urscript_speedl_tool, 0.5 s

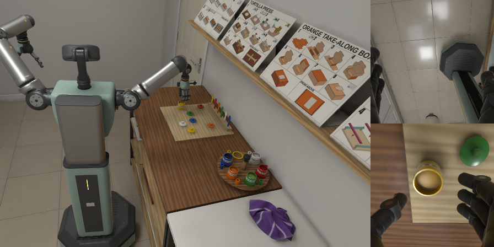R 96 988 1722, 0 100 -1, 41 -1 -91, 67, tips 0 -43 145, 23 41 147, 0 41 147, -23 41 147. L -925 786 1587, 0 100 0, 99 0 15, 126, tips 0 76 145, 23 -74 147, 0 -74 147, -23 -74 147. Base. Camera 1104, 7 58 81, 99 -12 0

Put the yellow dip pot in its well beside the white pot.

speedl(in_tool([0.000, -0.013, 0.017, 0.00, 0.00, 0.00]), a=5) # right
rq_move(119) # right
set_thumb([0.000, 0.000, 0.000]) # right
set_index([0.000, 0.000, 0.000]) # right
set_middle([0.000, 0.000, 0.000]) # right
set_ring([0.000, 0.000, 0.000]) # right
speedl(in_tool([-0.001, 0.000, -0.001, 0.00, 0.00, 0.00]), a=5) # left
rq_move(0) # left
set_thumb([0.000, 0.000, 0.000]) # left
set_index([0.000, 0.000, 0.000]) # left
set_middle([0.000, 0.000, 0.000]) # left
set_ring([0.000, 0.000, 0.000]) # left
set_base([0.000, 0.000, 0.000])
